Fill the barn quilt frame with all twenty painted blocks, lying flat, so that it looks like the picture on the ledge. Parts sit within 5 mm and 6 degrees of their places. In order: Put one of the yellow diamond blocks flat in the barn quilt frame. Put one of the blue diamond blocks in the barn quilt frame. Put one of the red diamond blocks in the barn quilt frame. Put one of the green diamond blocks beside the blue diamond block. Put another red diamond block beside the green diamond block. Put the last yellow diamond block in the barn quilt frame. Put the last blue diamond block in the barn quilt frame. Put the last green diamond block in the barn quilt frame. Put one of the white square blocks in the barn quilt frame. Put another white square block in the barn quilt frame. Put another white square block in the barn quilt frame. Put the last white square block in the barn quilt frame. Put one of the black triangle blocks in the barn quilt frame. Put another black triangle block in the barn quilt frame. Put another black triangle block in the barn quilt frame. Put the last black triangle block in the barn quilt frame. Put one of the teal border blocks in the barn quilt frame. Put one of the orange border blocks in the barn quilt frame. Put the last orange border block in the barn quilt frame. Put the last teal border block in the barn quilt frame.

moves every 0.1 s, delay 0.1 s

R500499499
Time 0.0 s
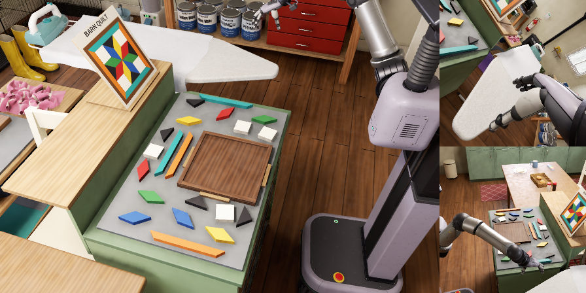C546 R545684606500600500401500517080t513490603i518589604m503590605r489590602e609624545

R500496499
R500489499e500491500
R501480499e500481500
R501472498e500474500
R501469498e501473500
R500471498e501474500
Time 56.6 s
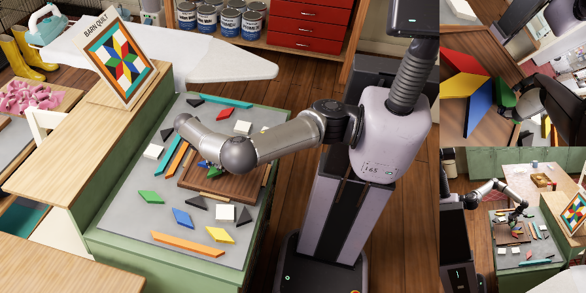C546 R496731455500600499596500471022t513515604i513561605m505538553r491536547e510659403

R501511500
R502507502
R502503503t500517496
R502501503
R502500502
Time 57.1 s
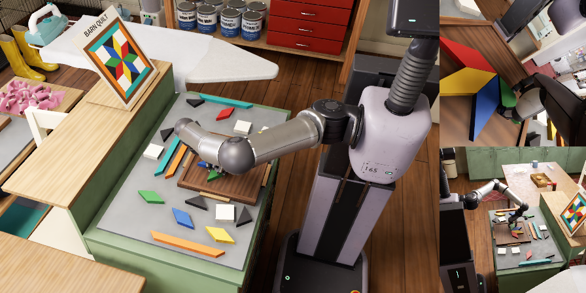C546 R496735455500600499596500472021t513515604i513561605m505538553r491536547e510660404

hold
R502499501
hold
hold
hold
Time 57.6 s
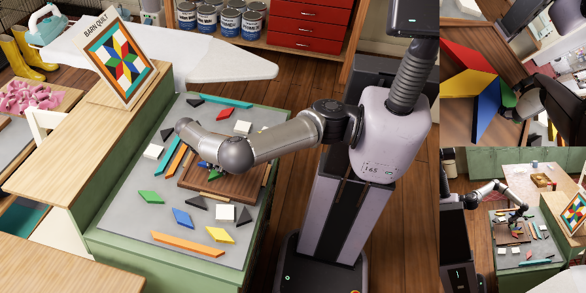C546 R497735456500600499596500472021t512515604i513561605m505538553r491536547e509660404

Rt501512498i501488498
Rt500504500i500496500
Rt500499500i500501500
Rt500498500i500502500
Rt500497500i500503500
Rt500496500i500504500
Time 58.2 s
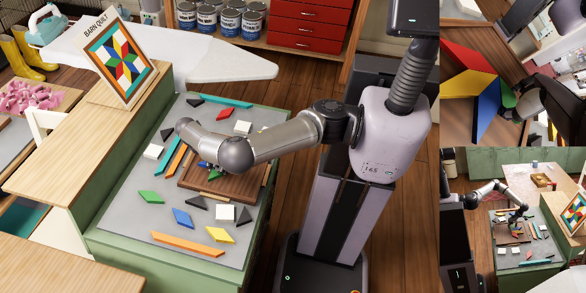C546 R497735456500600499596500472025t512513604i512564606m505538553r491536547e509660404

Rt500496500i500505500m500499504r500499504
Rt500498500m500499506r500498505
Rm500499506r500498507
Rm500500505
Rm500500504r500500503
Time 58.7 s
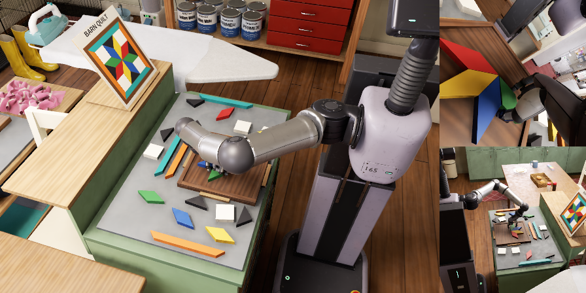C546 R497735456500600499596500472030t512510604i512569606m505536560r491533554e509660404

Rr500500502
hold
hold
R501493500t500498500i500502500
R501486501
R501479509
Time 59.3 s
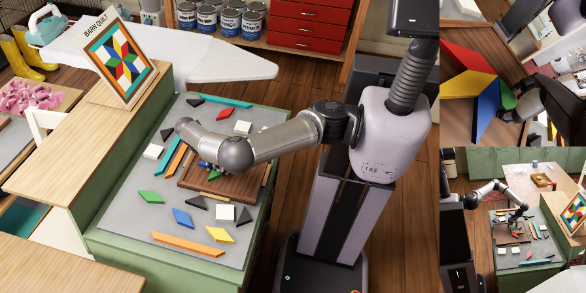C546 R497733456500600499596500472032t512508604i512570606m505537562r491533555e510659404

R503476521500501500500
R505481540501502500500
R506488557500503500500
R507495568500503500500e480510552
R508498572500504500500e482513558
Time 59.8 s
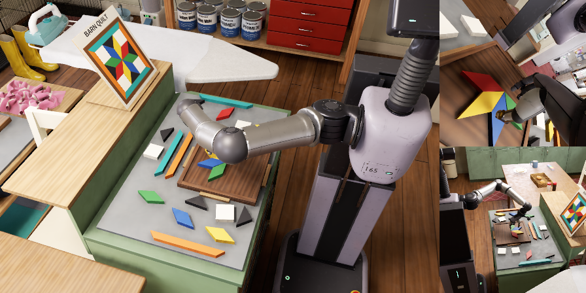C546 R498726474500600498595500469033t512508604i512571606m505537562r491533556e504659416

R509499573501504500500
R509499572501504500500
R508499572501503500500
R508499572501503501500
R508499572501503501500
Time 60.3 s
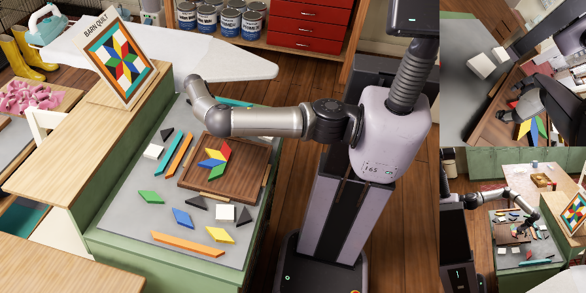C546 R501726505500600499593499464033t512508604i512571606m505537562r491533556e501664444

R508500570501504501500
R508501562
R506504552501503500500
R504507536
R503508523
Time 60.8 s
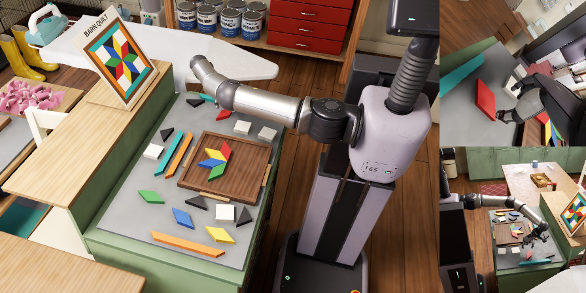C546 R503728531501600499592499460033t512508604i512571606m505537562r491533556e510666473

R502507511501501501500
R501505505
hold
hold
hold
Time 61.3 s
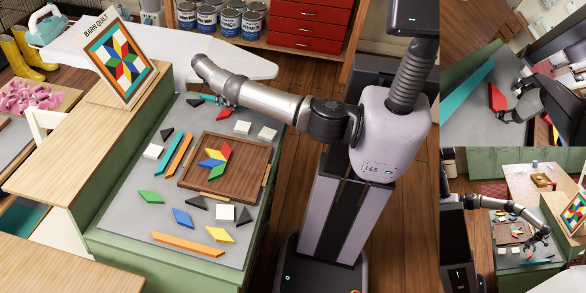C546 R504730535500600500591500459033t512508604i512571606m505537562r491533556e513668478

hold
hold
hold
R500499497
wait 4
R501503498
R501508498
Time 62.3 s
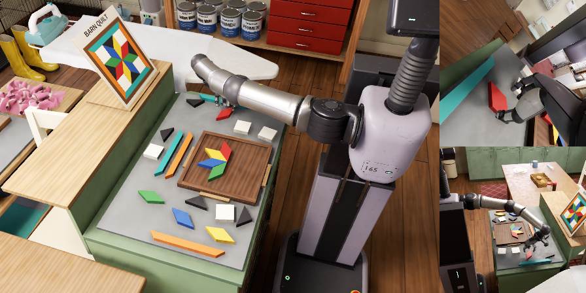C546 R503730535500600500591500459033t512508604i512571606m505537562r491533556e513668478

R501514498
R501516499
R501515498
R501512498
R501508498
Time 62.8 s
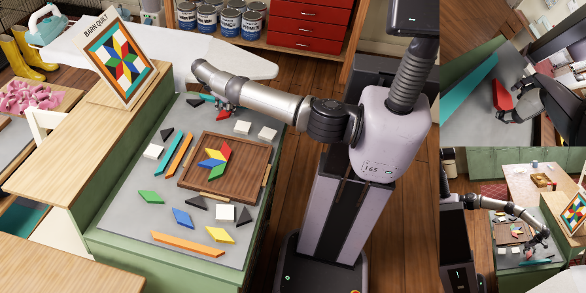C546 R503736534500600499591500459033t512508604i512571606m505537562r491533556e514670480

R501504499
hold
R501500499
hold
hold
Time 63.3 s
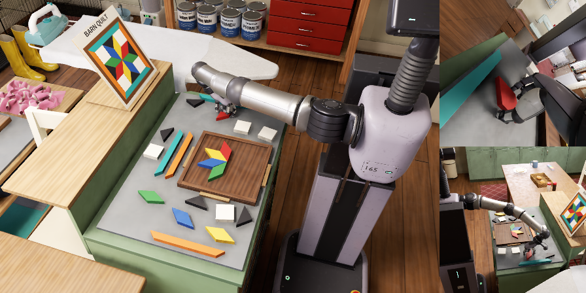C546 R503739534500600500591500459033t512508604i512571606m505537562r491533556e515671481

hold
Rt500509500i500492500
Rt501503500i501498500
Rt501508499i501493499m500500499r500500499
Rt500504500i500495500m500500501r500501500
Rm500500501
Rt500501500i500499500
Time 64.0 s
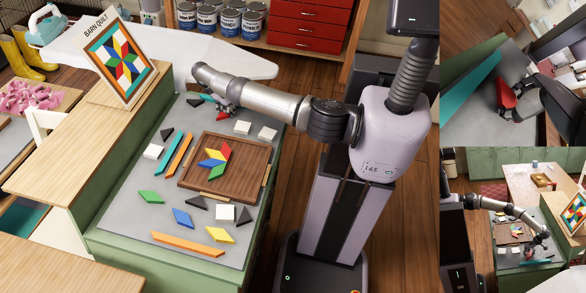C546 R503739535500600500591500459023t513515604i513564605m505536562r491534555e515671481

Rt501507499i501493499m500500498r500500499
Rt501513497i502487497m500500497r500500497
R501495498t501515497i502485497
R501489498t501516497i502484497m500500497
R501480498500499500500m500500497r500500498
R501472496r500500498
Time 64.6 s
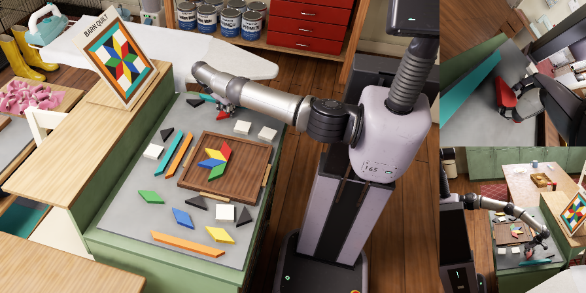C546 R503737534500600500591500459020t513516604i513562605m505537559r492534553e514670479

R501471485500495500500i501484496m500500497r500500498
R501478466500490500500
R502486448500484500500m500500497r500500498
R503493437501481500500
R504496433501479499500e481495412
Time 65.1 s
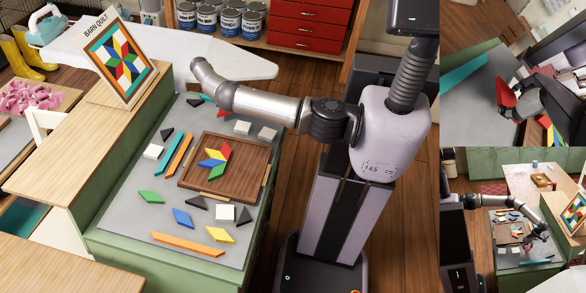C546 R504728523499600499596500471020t513516604i513562605m505537555r492534550e502665455

R504498432500479499500m500501498r500501498e491493414
R504498431500479499500e502490418
R503499431500479500500e509491420
R503499431500478500500
R503499431500478499500
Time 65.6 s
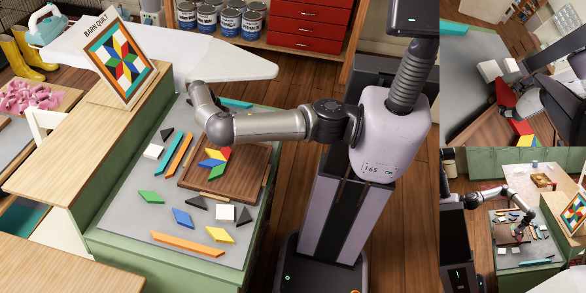C546 R505727494499600500600501502021t513516604i513562605m505538553r492535547e503662419

R503499432499479499500
R503499432499479499500
R503499436499480500500
R503499443500482500500
R503500453500485500500
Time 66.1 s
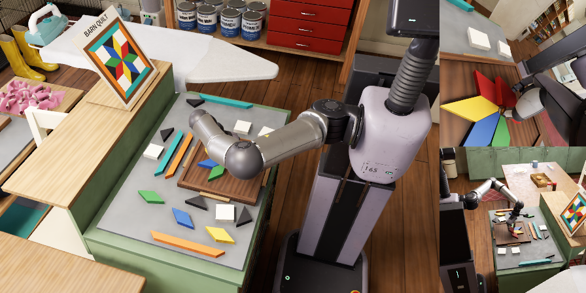C546 R506727465499600500594501534021t513516604i513562605m505538553r492535547e519656391

R502501465500489499500
R501502476500493499500
R501502486500496500500
R501502493
R501501497499499500500
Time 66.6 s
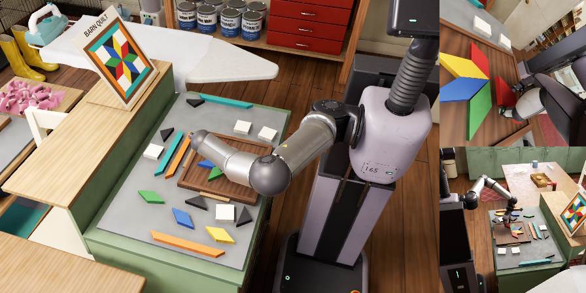C546 R506728452500600500589500546021t513516604i513562605m505538553r492535547e528655384

hold
hold
hold
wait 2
R501499501
R501499502
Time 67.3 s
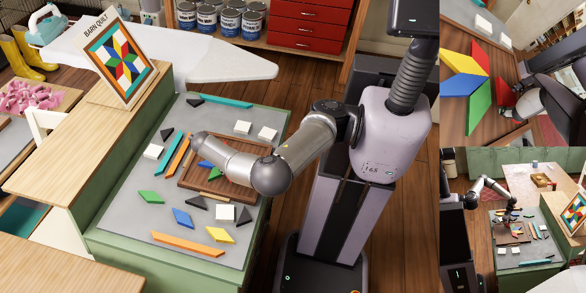C546 R507728452500600500588500547021t513516604i513562605m505538553r492535547e527655384

hold
hold
hold
R501503500501500501500
R501507500501499501500
R501512499e500511499
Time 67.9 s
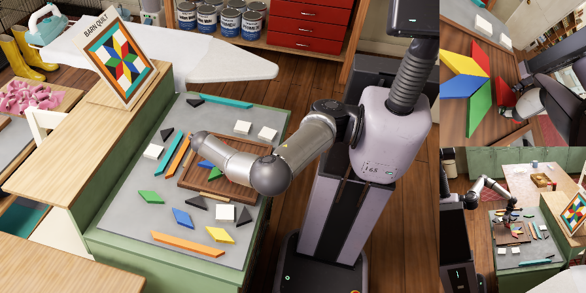C546 R506729452500600500588500547021t513516604i513562605m505538553r492535547e527655384

R501514499501499501500e499511500
R501513500e498510501
R501510500
R500506502500500500500
R499503502
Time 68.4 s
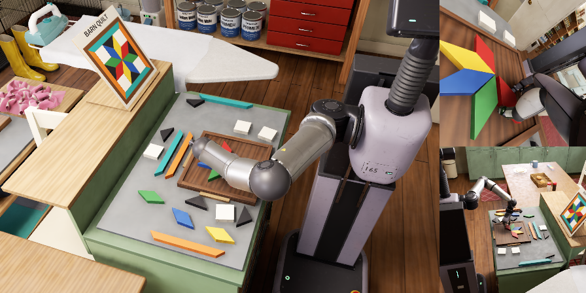C546 R507734452499600501588500548021t513516604i513562605m505538553r492535547e527659384

R499501503
R500500503
hold
hold
hold
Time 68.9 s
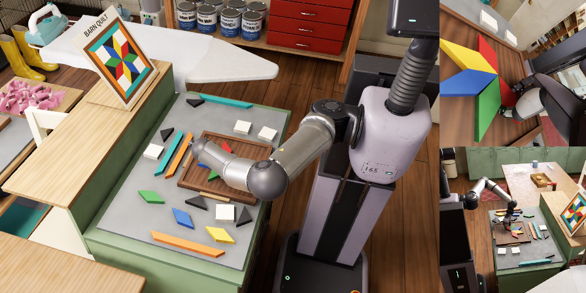C546 R506735453499600501588500548021t513516604i513562605m505538553r492535547e526659385

R500500500
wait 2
R501499500
Rt501512498i501489498r500501500
Rt500504500i500496500r500501500
Rt500499500i500501500r500499500
Rt500498500i500502500r500499500
Rt500497500i500503500
Rt500496500i500504500
Rt500496500i500505500m500499504r500499504
Rm500500505
Ri500502500m500500505r500500505
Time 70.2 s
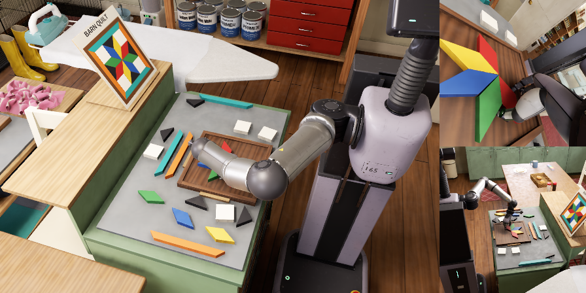C546 R506735453499600501588500548030t512510604i512569606m505537556r492534550e526659385

Rm500500505r500500505
Rm500500504
Rm500500504
Rm500500502
hold
hold
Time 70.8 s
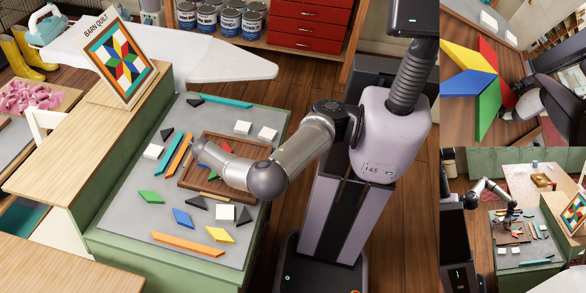C546 R506735453499600501588500548031t512510604i512569606m505537562r492534555e526659385

R501493500t500498500i500501500
R501486499
R500479493500496500500t500499500
R499477483500492500500
R497481467500484500500
R495488452500477500500
